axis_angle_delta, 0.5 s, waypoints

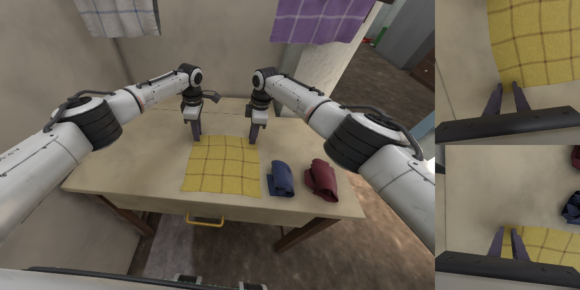R 626 -89 793, 1 -1 -100, -100 0 -1, 20. L 624 139 793, 0 0 -100, -100 1 0, 28. Base. Head 6 49. Camera 147 8 1286, 66 7 -75, 10 -100 0

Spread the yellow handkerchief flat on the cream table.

right position: -0.5 0.0 -0.2; rotation: -0.09 0.99 -0.10 0.2; gripper: 0.5
left position: -0.6 0.0 -0.2; rotation: 0.00 0.00 1.00 0.5; gripper: 0.4
base: 0.0 0.0 0.0
